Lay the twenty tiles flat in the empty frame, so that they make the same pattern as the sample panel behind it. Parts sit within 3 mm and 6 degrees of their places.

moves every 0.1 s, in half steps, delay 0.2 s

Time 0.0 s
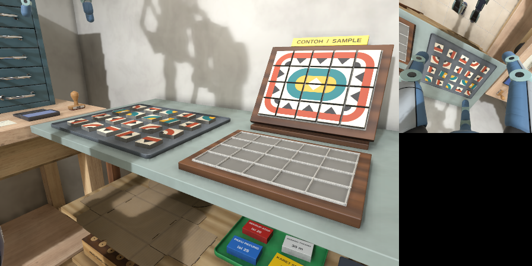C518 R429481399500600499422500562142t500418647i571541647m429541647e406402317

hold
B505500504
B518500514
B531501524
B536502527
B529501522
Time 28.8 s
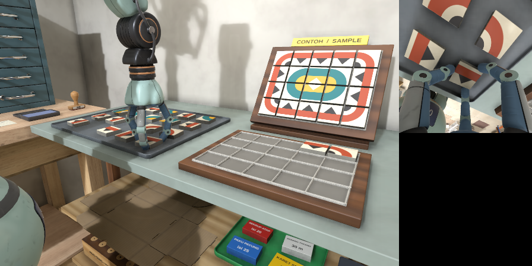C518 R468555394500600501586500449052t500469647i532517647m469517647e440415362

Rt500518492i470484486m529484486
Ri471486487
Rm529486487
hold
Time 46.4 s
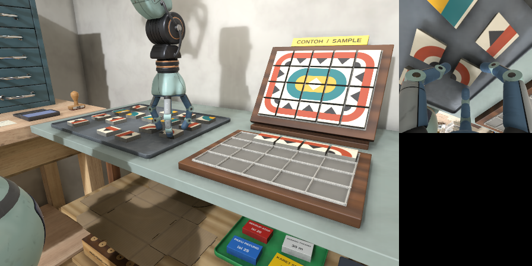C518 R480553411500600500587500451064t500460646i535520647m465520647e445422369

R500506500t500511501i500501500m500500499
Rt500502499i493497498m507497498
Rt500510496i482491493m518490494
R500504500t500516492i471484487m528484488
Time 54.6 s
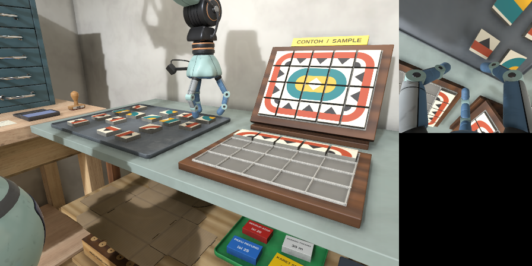C518 R502543419501600497560502580065t500459647i535520647m465520647e453427371

R472526530503500502500
R484522518
R493512507
hold
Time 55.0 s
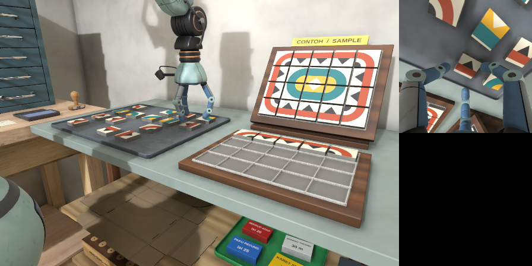C518 R494548428500600499560501580065t500459647i535520647m465520647e451429376

R500502500
hold
hold
hold
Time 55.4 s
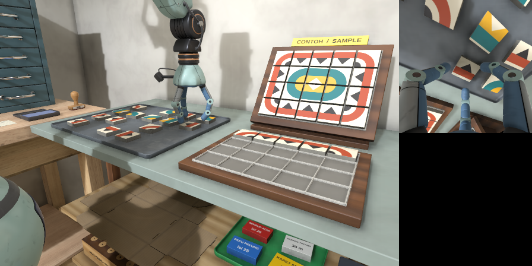C518 R493549429499600500560501580065t500459647i535520647m465520647e451430377

R500510500
R497520501501500498500
R499526502
R500524500t500506500i495497500m505497500
R500518500t500512500i489494500m510494500
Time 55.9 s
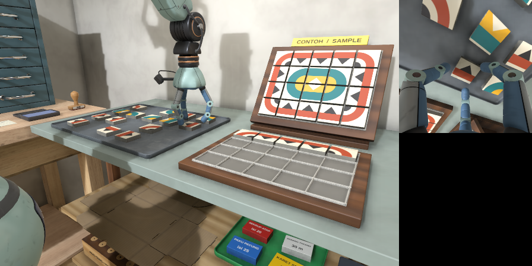C518 R493551429500600500560500580065t500460647i535520647m465520647e451431378

R500512500t500512500m510494500
R500506500t500512500i500501500m501500500
Rt500503499i493497498m507497498
Rt500510495i482490493m518491493
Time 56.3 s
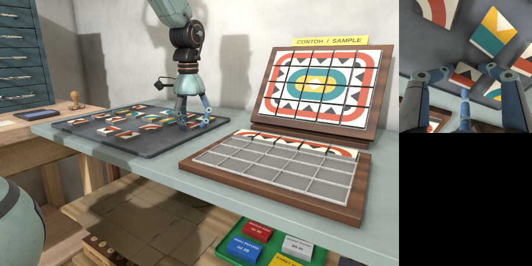C518 R493555429500600500560500580052t500468647i531517647m469517647e452433379

Rt500516492i471483486m529484487
Rt500518492i470484486m530484486
Rm529486487
Ri471486487
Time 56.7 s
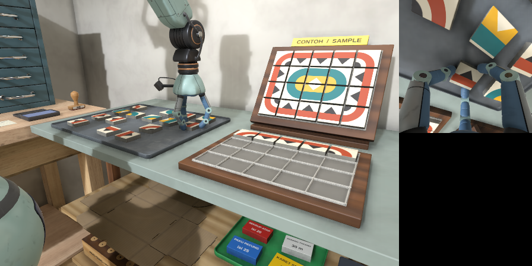C518 R493555429500600500560500580049t500471646i530516646m470516646e453433379

hold
R500502500
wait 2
R500496500i470487487m529487487
R500488500
R502468497
R509452489
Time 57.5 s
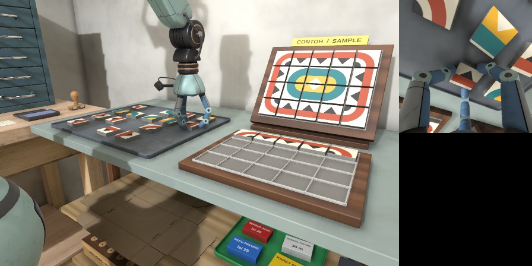C518 R493555429500600500560500580048t500472645i530516646m470516646e452433379

R523448474
R537458459
R554470444
R564480431i470488486m530488486
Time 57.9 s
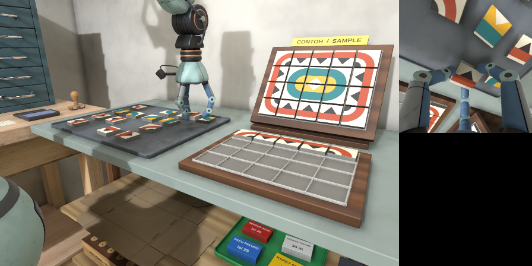C518 R496545425500600501560499580048t500472645i530516646m470516646e451428375

R570490425
R571498424
R570500425
R570500425
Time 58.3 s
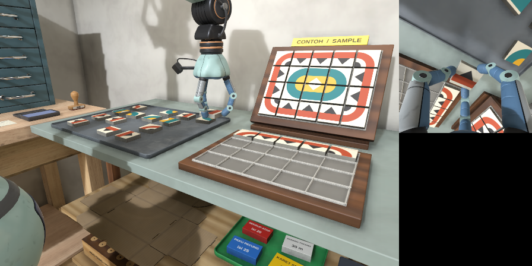C518 R510542410500600501560499580048t500472645i530516646m470516646e455426367

R571500424
R571500424498498499500
R569500423
R570500425
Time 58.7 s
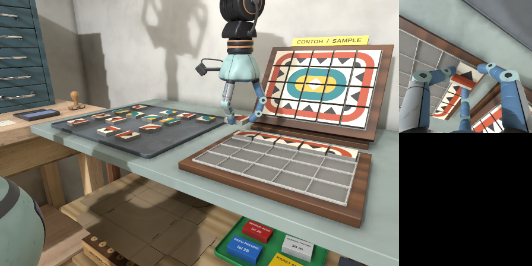C518 R524542396500600501560500580048t500472645i530516646m470516646e463428361

R571502424i469488486m531489486
R571504424
R571506424
R570508425
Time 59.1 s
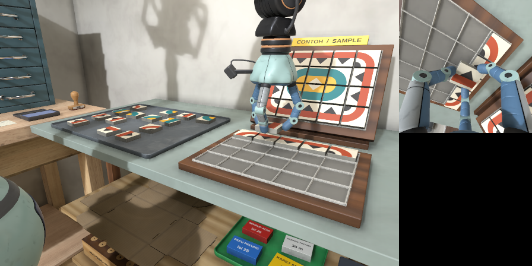C518 R541542378499600501559500581048t500472645i530516646m470516646e471432354

R567510426t500515494i469489487
R564512431
R555512442
R542512455
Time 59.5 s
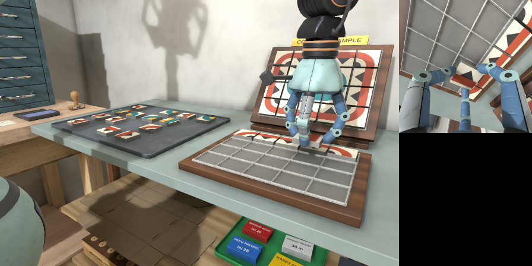C518 R555544364499600501559500581048t500472645i530516646m470517646e481439347

R528508470
R515506483
R507504493
hold
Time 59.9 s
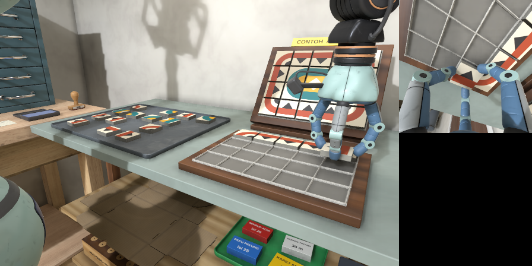C518 R565546354500600501559500581048t500472645i530517646m470517646e487446343

hold
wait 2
R501506503
R504514505498498499500t500514494i468489486m531489486
R504516505
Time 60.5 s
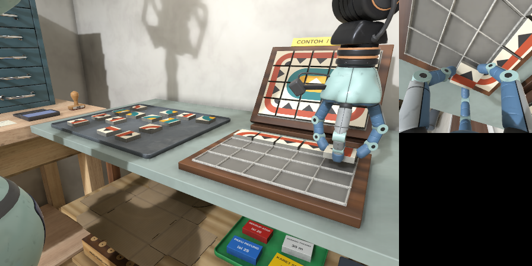C518 R565547353500600500559500581048t500472645i530517646m470517646e487447342

R502514504t500511496i476490491m523490491
R502512501t500503499i491497498m509497498
R500508500t500499500i501500500m499500500
R500504500t500497500i503501500m498502500
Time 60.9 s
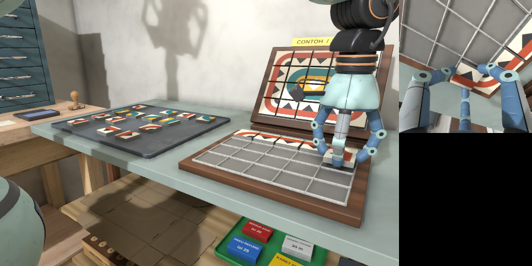C518 R566550354500600500558500581048t500472645i530517646m470517646e488449343

R500500500t500495500i504502500m496502500
R500488500t500491501i504503500m496503500
R500478500t500493501i502502500m498502500
R500482500t500495501i500501500m500501500
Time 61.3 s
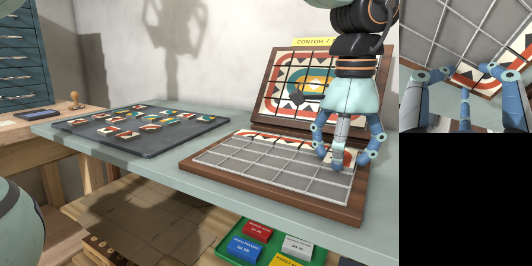C518 R566551354500600500558500581055t500469645i533518647m467518647e489449343

hold
hold
hold
R495488504t500498500i501500500m499500500
